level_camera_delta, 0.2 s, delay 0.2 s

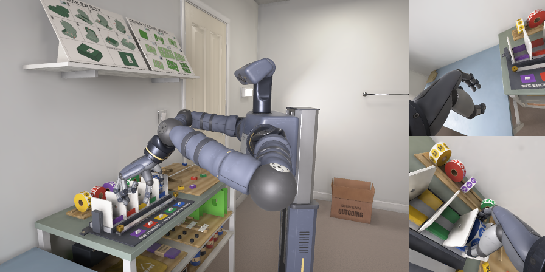R -230 398 1194, 8 98 16, -90 0 44, 71, tips 15 4 125, 24 90 125, 6 90 125, -10 43 56, -22 42 51. L -195 299 735, 0 100 0, 100 0 2, 38, tips 15 -20 124, 24 -73 125, 6 -73 125, -10 -40 66, -22 -39 59. Base. Camera 492, 0 16 99, 100 0 0

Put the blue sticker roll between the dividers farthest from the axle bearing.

R500515500500500500486t501517500i499492500m500493499r500500500l500500500 L500500500500500500501t500501500i500500500m500500500r500500500l501500499 B500500500
